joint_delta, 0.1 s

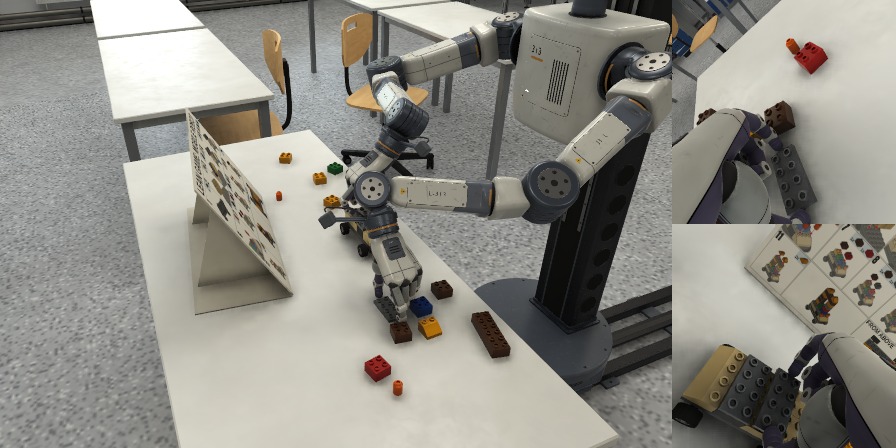R joints 74 17 -83 92 39 -82 76, 603 11 828, 0 1 -100, 100 -1 0, 36, tips 16 12 112, 16 81 110, 6 45 65, -10 43 58, -22 41 52. L joints 63 14 -54 52 18 -110 112, 675 261 771, 0 -1 -100, 2 -100 1, 44, tips 15 -7 120, 15 -87 121, 6 -44 74, -10 -40 66, -21 -39 59. Torso joints 601. Base. Camera 1066 959 1455, -32 -78 -53, -92 39 -2

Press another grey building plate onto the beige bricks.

R492506508495511519492485t501520495i502482494m501500499r500500499l500500500 L500500500499501501500500t500500499i499500500m500500500r500500500l500500500 B500500500
